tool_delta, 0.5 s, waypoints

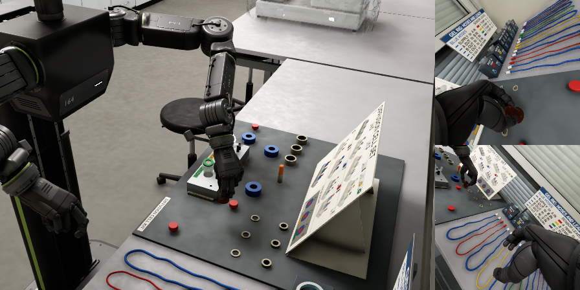R -274 577 597, 0 100 0, 99 0 -16, 42, tips 13 12 105, 20 66 105, 5 67 105, -8 33 55, -18 33 50. L 34 697 865, 1 100 0, -35 0 94, 13, tips 13 -26 104, 21 -51 106, 6 -52 105, -8 -35 48, -18 -34 44. Base. Camera 1602, 1 54 84, 100 -3 0

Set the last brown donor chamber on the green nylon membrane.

R500500500500500500501t500501500i500500500m500500500r500500499l500500500 L488632472500501500487t502485495i498509497m500506498r500499499l500499499 B500500500
